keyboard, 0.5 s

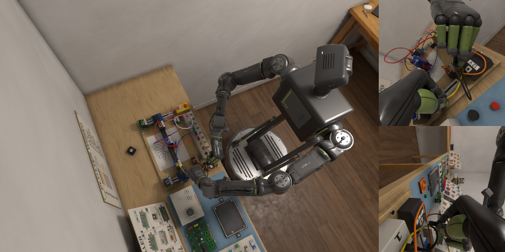R 139 1331 342, -58 63 -51, 55 -15 -82, 0, tips 14 41 126, 16 53 126, 6 44 68, -10 42 60, -22 41 54. L 75 1344 275, -14 99 -5, 34 0 -94, 0, tips 15 -40 125, 17 -51 125, 6 -44 64, -10 -42 57, -21 -41 52. Base. Camera 1424, 3 92 38, 100 -3 0

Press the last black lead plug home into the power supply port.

R> f7 w1
